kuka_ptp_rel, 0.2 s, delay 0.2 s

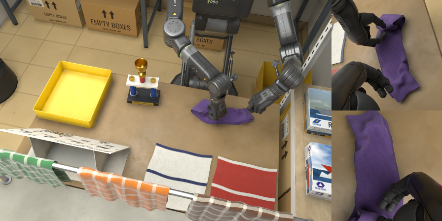R joints 82 -1 -89 46 82 -79 -4, 542 4 38, -33 -42 -84, 53 66 -54, 11, tips 15 34 124, 23 58 125, 6 62 125, -10 41 62, -21 39 56. L joints 50 23 -21 82 56 -103 -45, 527 210 86, -7 20 -98, -32 92 21, 32, tips 15 -23 124, 23 -70 126, 6 -70 125, -10 -41 66, -21 -39 60. Torso joints 296. Base. Camera 1293 -111 1173, -53 -7 -84, -14 99 1

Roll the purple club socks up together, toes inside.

R: PTP_REL {A1 -1.65, A2 4.29, A3 1.21, A4 6.87, A5 -3.29, A6 7.03, A7 2.70}
R: GRIP(21.8)
R: SET_ring({ring_x 0.0, ring_y -0.1, ring_z 1.4})
L: GRIP(31.6)
